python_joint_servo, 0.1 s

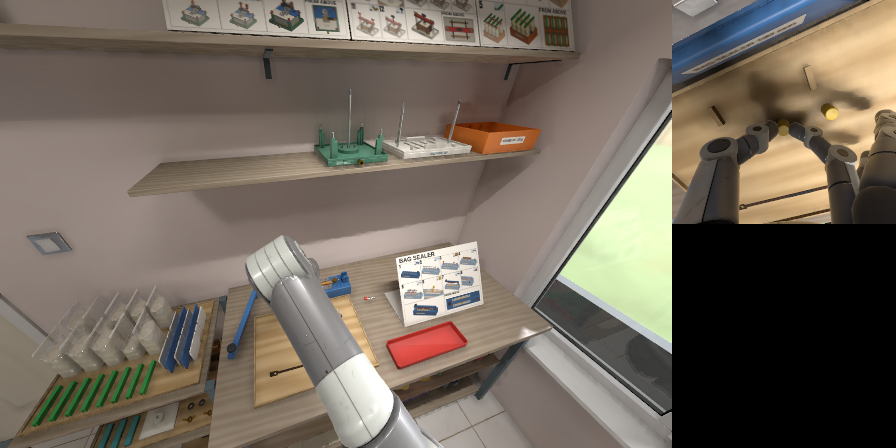R joints -29 52 -30 98 25 47 82, 625 62 36, 0 0 -100, -42 -91 0, 12, tips 0 -19 175, 30 118 162, 0 16 177, -30 119 162. Torso joints 795. Base. Camera 26 131 886, 81 -25 -53, -29 -96 0
arm.servo_j([-0.502, 0.910, -0.524, 1.706, 0.433, 0.824, 1.426])
arm.gripper.move(0.012)
arm.move_thumb(0.000, -0.019, 0.175)
arm.move_index(0.030, 0.118, 0.162)
arm.move_middle(0.000, 0.016, 0.177)
arm.move_ring(-0.030, 0.119, 0.162)
torso.move(0.795)
base.move(0.000, 0.000, 0.000)

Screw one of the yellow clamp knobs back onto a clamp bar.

arm.gripper.move(0.000)
arm.move_thumb(0.000, -0.005, 0.170)
arm.move_index(0.030, 0.110, 0.168)
arm.move_middle(0.000, -0.004, 0.168)
arm.move_ring(-0.030, 0.111, 0.168)
